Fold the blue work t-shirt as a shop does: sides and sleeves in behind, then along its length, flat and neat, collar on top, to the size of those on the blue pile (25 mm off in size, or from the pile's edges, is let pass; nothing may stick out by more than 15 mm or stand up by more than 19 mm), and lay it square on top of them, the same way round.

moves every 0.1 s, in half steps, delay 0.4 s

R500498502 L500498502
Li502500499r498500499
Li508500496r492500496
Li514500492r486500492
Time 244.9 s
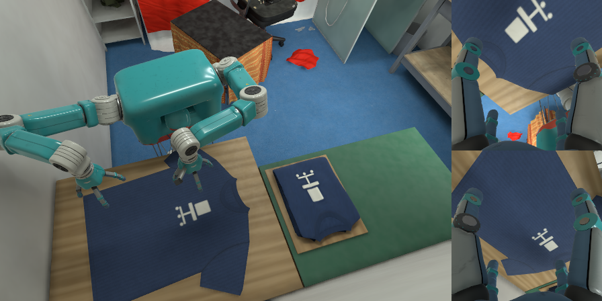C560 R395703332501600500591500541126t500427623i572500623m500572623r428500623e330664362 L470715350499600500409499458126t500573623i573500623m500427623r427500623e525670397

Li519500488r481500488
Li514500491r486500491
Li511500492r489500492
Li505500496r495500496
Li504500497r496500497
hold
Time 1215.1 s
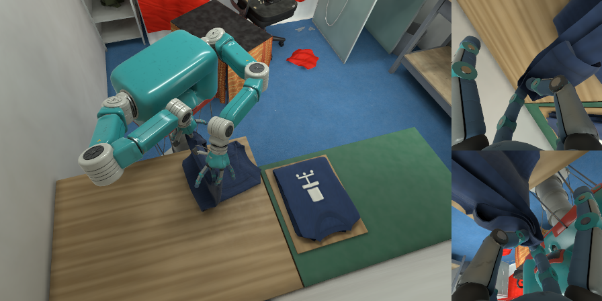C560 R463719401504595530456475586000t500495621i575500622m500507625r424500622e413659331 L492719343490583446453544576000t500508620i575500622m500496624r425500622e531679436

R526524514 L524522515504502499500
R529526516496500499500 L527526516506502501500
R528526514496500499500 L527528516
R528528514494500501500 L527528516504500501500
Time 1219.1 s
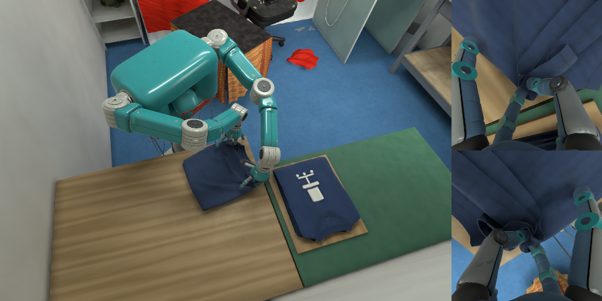C560 R506772421485599493456500590000t500495621i575500622m500507625r424500622e472688375 L535772364480597486455504589000t500508621i575500622m500496624r425500622e540706443

R487476492503500495500 L485476496
R482472491503500493500 L481472495500500502500
R478466485503500491500 L477466493
R477460483505498491500 L473462494
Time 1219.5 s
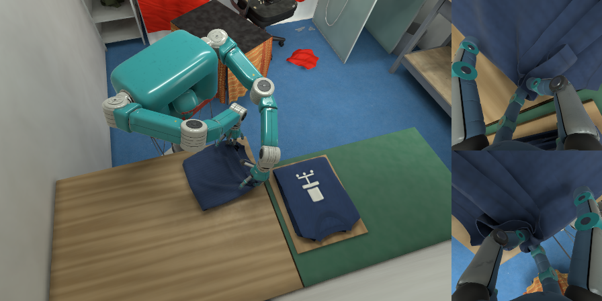C560 R505770420486599493456500590000t500495621i575500622m500507625r424500622e471687373 L534770364480597486455504589000t500508621i575500622m500496624r425500622e540706443

R475458482505498491500 L471458494498502502500
R475458480502500490500 L469456495499500504500
R474458476500500490500 L467456495497500505500
R473458472500500490500 L465458493
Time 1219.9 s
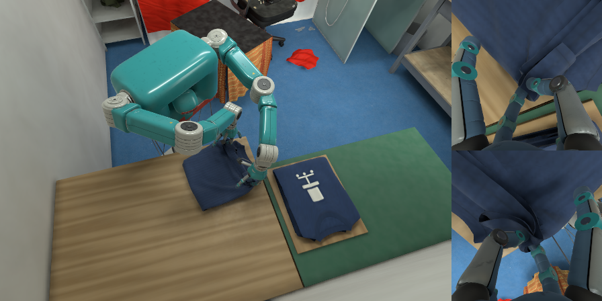C560 R502764418491600496456500590000t500495621i575500622m500507625r424500622e468681367 L530764362479597486455503589000t500508621i575500622m500496624r425500622e539703442

R473458472502500490500 L465458495498500502500
R476458473502500490500 L463458495496500503500
R476458473500500490500e459464468 L465458495496500503500
R474458474500500490500e455462468 L465456495497500505500
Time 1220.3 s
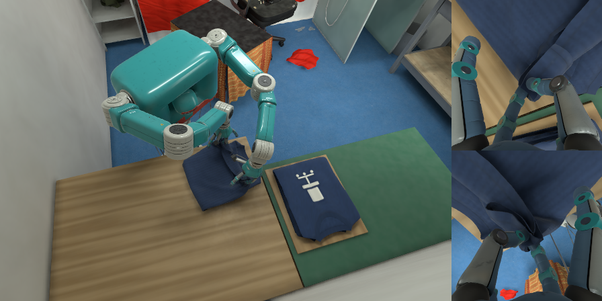C560 R497755412499600497455502590000t500495621i575500622m500507625r424500622e462673359 L523755361476596484456504590000t500508621i575500622m500496624r425500622e540699441

R473458472500500490500e453468469 L463456495
R475458471500500490500e451472469 L463458495499500504500
R476458473501500492500e449474469 L463458495497500505500
R474458474501500492500e447474474 L465458497497500505500
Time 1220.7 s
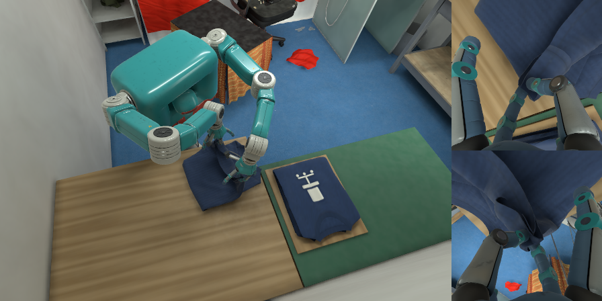C560 R492747406508600499456505590000t500495621i575500622m500507625r424500622e453666351 L515746359474595482456505589000t500508621i575500622m500496624r425500622e539695440

R474458476501500492500 L465458495496500503500
R474458476500500490500 L465458495496500503500
R472458476501500492500 L465458493497500505500
R470458478501500494500 L464458491497500505500
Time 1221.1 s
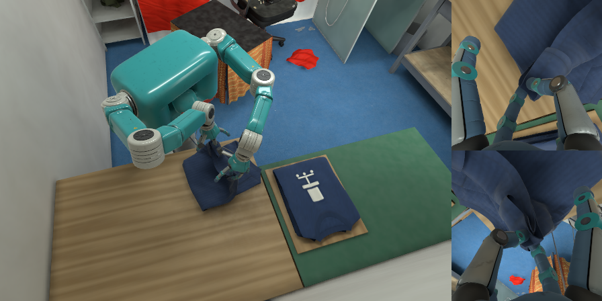C560 R487738399515599499456507590000t500495621i575500622m500507625r424500622e442659344 L507738358471594480455505589000t500508621i575500622m500496624r425500622e538690439

R471460480501500496500 L466462491499500504500
R473464482501500496500 L469462493498500502500
R477468483 L473468494498500502500
R480472487 L477472493498500502500
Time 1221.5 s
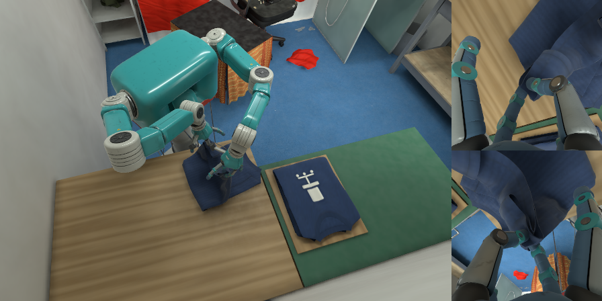C560 R480728393523597500457510590000t500495621i575500622m500507625r424500622e426653338 L499728356469592477455506589000t500508621i575500622m500496624r425500622e534685437

R483476492500500498500 L483478494
R487482494502500498500 L485482496
R491486495 L490486498
R494492499 L494490499500500502500
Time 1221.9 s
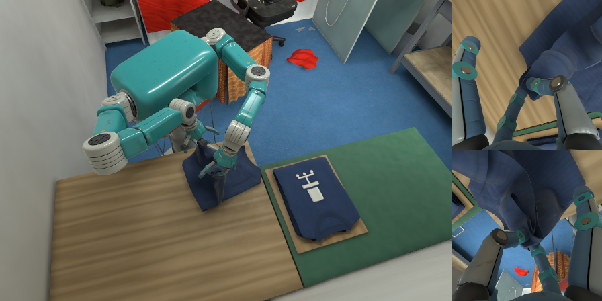C560 R476722389525597501457510590000t500495621i575500622m500507625r424500622e418651336 L493722354467591477455506589000t500508621i575500622m500496624r425500622e531683436

hold
R498496500
hold
hold
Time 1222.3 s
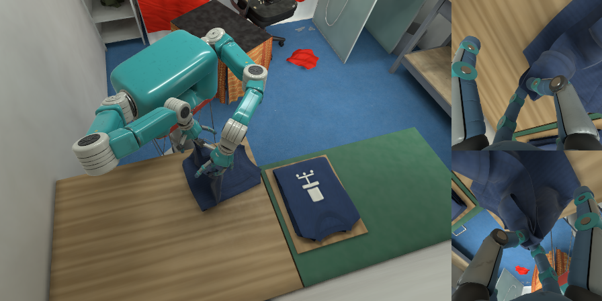C560 R473719388526597501457510590000t500495621i575500622m500507625r424500622e412651335 L491719353466591476455506589000t500508621i575500622m500496624r425500622e529681434

hold
hold
hold
hold
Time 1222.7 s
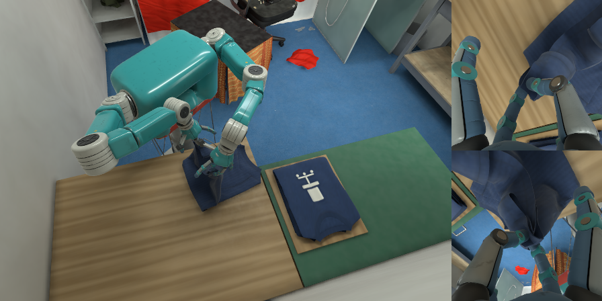C560 R473718387525597501457510590000t500495621i575500622m500507625r424500622e411650335 L490718353466591477455506589000t500508621i575500622m500496624r425500622e528681434

hold
hold
R500500502 L500498502
R503502504 L501502504
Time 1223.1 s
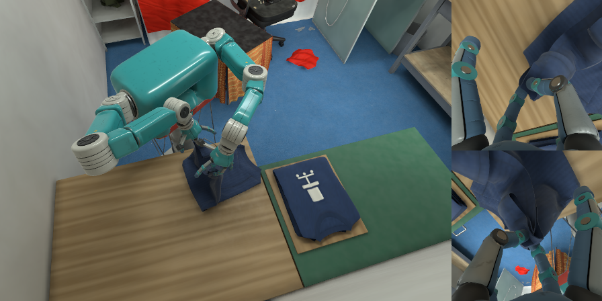C560 R473718387525597501457510590000t500495621i575500622m500507625r424500622e411650335 L490719353466591477455506589000t500508621i575500622m500496624r425500622e529681434

R505506505 L505506505500500498500
R509510507 L509510507
R511516508 L511516508
R516520510 L514520510
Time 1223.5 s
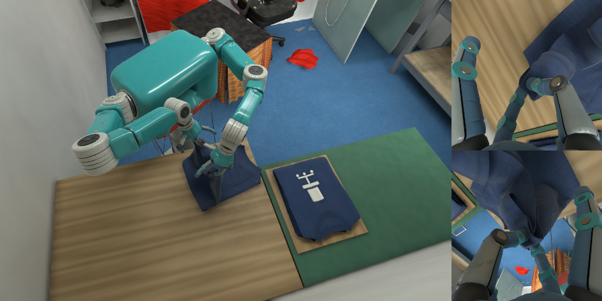C560 R473719388525597501457510590000t500495621i575500622m500507625r424500622e412651335 L491719353466591477455506589000t500508621i575500622m500496624r425500622e529681434

R520524511498500500500 L518524511500500498500
R520528513e542506512 L522528513
R522530515 L524530515
R524532515 L524532515500500498500
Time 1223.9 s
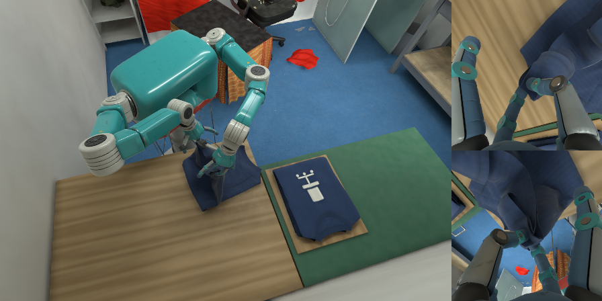C560 R476722389525597502457510590000t500495621i575500622m500507625r424500622e416652335 L493722354467591476455506589000t500508621i575500622m500496624r425500622e531682435

R526532512498500502500 L524532513502500498500
R526532512499502504500 L524532515504500497500
R526532514499502504500 L526530514
R526530514499500504500 L526530514502502498500
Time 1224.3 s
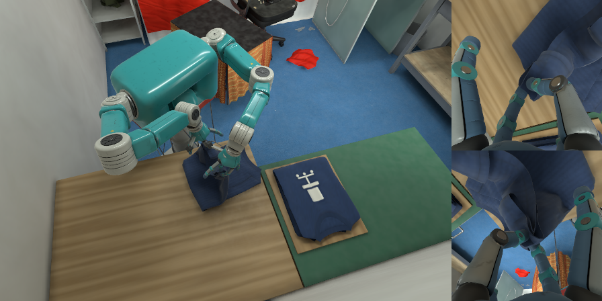C560 R481729392525597501457510590000t500495621i575500622m500507625r424500622e424654337 L498729357468592476455507589000t500508621i575500622m500496624r425500622e536686438

R526530514497500505500 L526530514
R524532515497500505500 L526532514502500498500
R526530514499500504500 L524530515503500495500
R526530512 L524530515
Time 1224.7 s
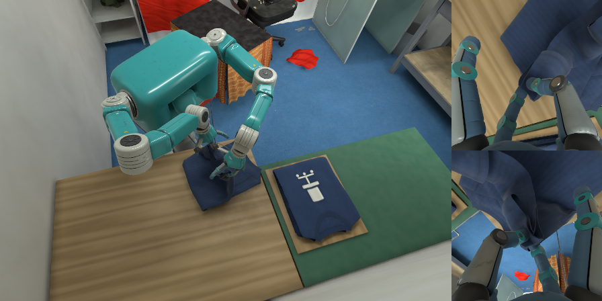C560 R487737395522598500457510590000t500495621i575500622m500507625r424500622e434658339 L504737360469592478455506589000t500508621i575500622m500496624r425500622e540690441

R524532513499500504500 L524530515502500498500
R526532514497500507500e538516527 L526530514502500498500
R527530516497500507500 L526532514504500497500
R525530517499500506500 L526530512504500497500
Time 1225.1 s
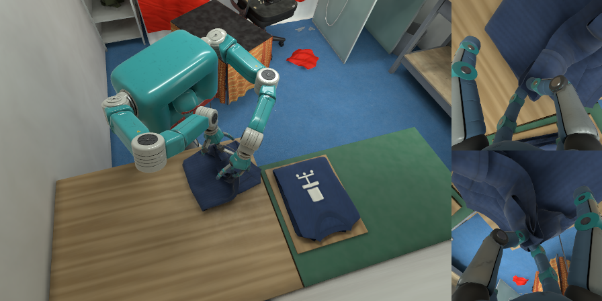C560 R493744397518598499457509590000t500495621i575500622m500507625r424500622e443663343 L510744363471594480456506589000t500508621i575500622m500496624r425500622e543693443

R524530515499500506500 L526530512502500498500
R524528515497500507500 L524528511502500498500
R520524513497500505500 L520524511504500497500
R516520512499500504500 L518520509
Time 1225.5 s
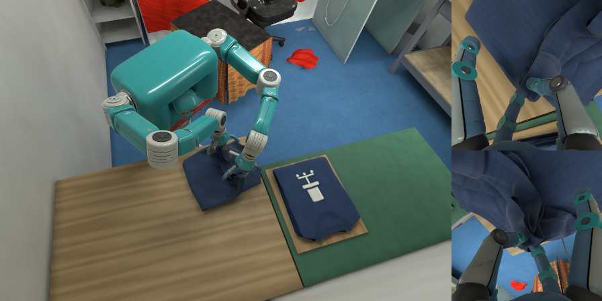C560 R499752401513599497457508590000t500495621i575500622m500507625r424500622e451668348 L516752366473594481456505589000t500508621i575500622m500496624r425500622e545697446

R511516508 L513516506502500498500
R511512506498500502500 L511512504
R507508505 L507506505500500498500
R503504504 L503502504
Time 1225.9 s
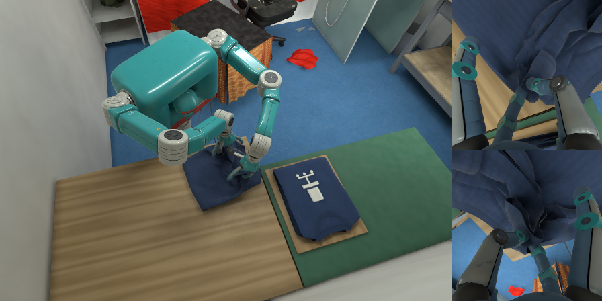C560 R504758403509600496456508590000t500495621i575500622m500507625r424500622e458673353 L521758368474595483456504590000t500508621i575500622m500496624r425500622e547700448

R501500504500500500500 L500500502
hold
hold
hold
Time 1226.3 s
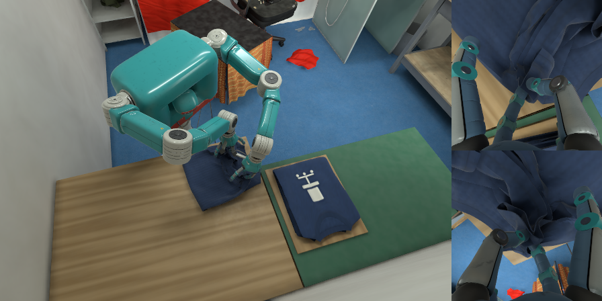C560 R506761405507600495456507590000t500495621i575500622m500507625r424500622e461676356 L524761369476596483456504590000t500508621i575500622m500496624r425500622e547702449

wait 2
R498496500 L498496500
R496494503 L498494498
R493490505 L495490497
R491488505502500502500 L495486495498500498500
R489484508 L495482493496500499500
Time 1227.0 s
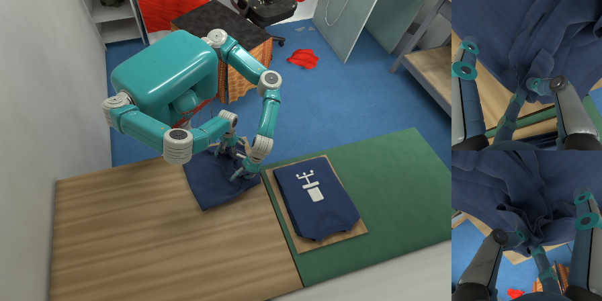C560 R506761405507600495456507590000t500495621i575500622m500507625r424500622e461677356 L524761369476596483456504590000t500508621i575500622m500496624r425500622e547702449

R487482508504500501500 L495480491496500499500
R485478510 L494476489495500497500
R481476511504500499500 L492472487493498497500
R477472511506500501500 L488470486493498497500
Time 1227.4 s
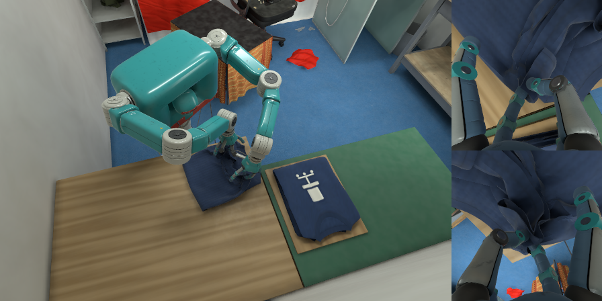C560 R505760406506600496456506590000t500495621i575500622m500507625r424500622e461676356 L523760368476596482456505589000t500508621i575500622m500496624r425500622e547701448

R475468512508500501500 L487466484493498497500
R473464510508500501500 L485462482491500495500
R473464508506500501500 L485462482491500495500
R473462508506500501500 L483460482491498497500
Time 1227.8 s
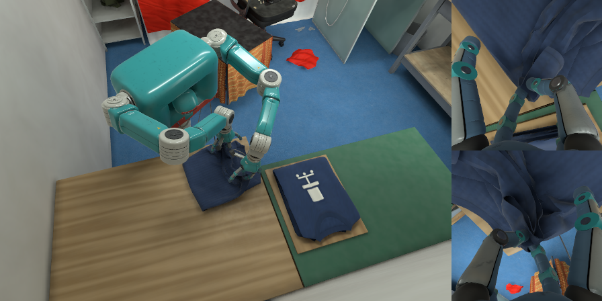C560 R501755408505600500456502590000t500495621i575500622m500507625r424500622e458673354 L522754364478595478455510589000t500508620i575500622m500496624r425500622e546698447

R470460504508500501500 L481460483492498499500
R470460502508500501500 L479460483492500499500
R470460502508500501500 L479460483492500499500
R470460502508500501500 L479460483490500500500
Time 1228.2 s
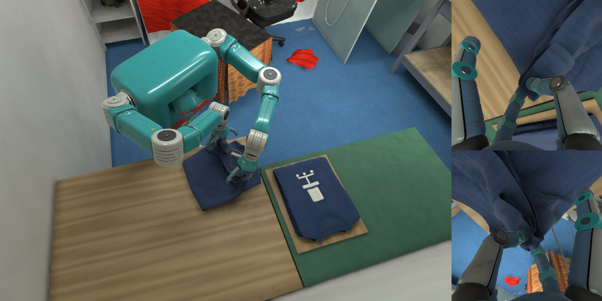C560 R495747410505600505456497590000t500495621i575500622m500507625r424500622e454669350 L519746360481594472454517587000t500508620i575500622m500496624r425500622e545694445

R470460500508500501500 L477458483490498500500
R469460499508500499500 L475460483492498499500
R469460497508500499500 L475462483492500499500
R469460495508500501500 L474462486492500499500
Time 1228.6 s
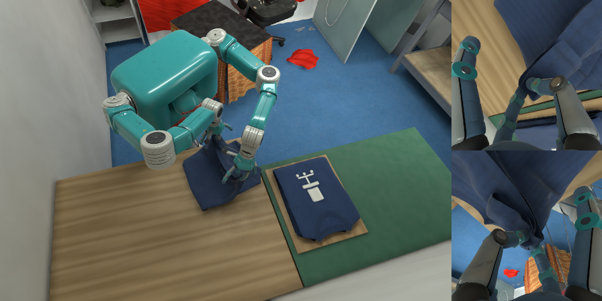C560 R488739410505599512456492589000t500495621i575500622m500507625r424500622e447665345 L515738355482592466454523586000t500508620i575500622m500496624r425500622e543690444

R471462492508500501500 L474460488492500499500
R470460490508500501500 L474458488492500499500
R470456490509500503500 L472458486492500501500
R470456490507500505500 L472456486492500501500
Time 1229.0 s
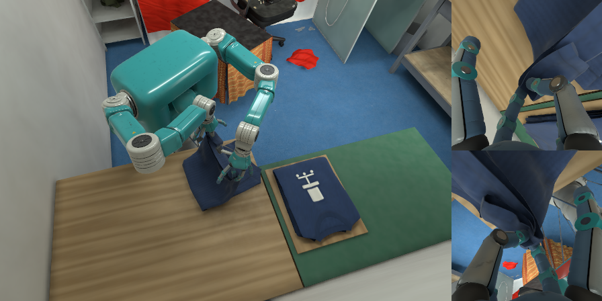C560 R483731409505598517456487589000t500495621i575500622m500507625r424500622e442662342 L510731352482590461454528584000t500508620i575500622m500496624r425500622e541687442

R470456488507498503500 L472458488492498501500
R470458488507498503500 L470462486492498501500
R468466487507500505500 L468468487492500503500
R466478487507500505500 L465478485490502503500
